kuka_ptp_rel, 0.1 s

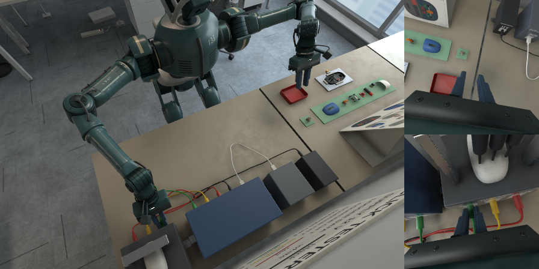R joints 107 55 -118 79 -92 49 28, 629 -388 45, 52 -1 -85, -1 -100 0, 13. L joints 135 78 -111 124 -88 86 45, 415 330 182, 43 0 -90, 0 -100 0, 27. Torso joints 262. Base. Camera 767 -297 813, -44 21 -87, 44 90 0

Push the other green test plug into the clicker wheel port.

R: PTP_REL {A1 -0.16, A2 -0.12, A3 0.02, A4 -0.29, A5 0.18, A6 -0.07, A7 -0.20}
R: GRIP(31.6)
L: PTP_REL {A1 -0.09, A2 -0.20, A3 -0.05, A4 -0.13, A5 -0.01, A6 -0.08, A7 0.04}
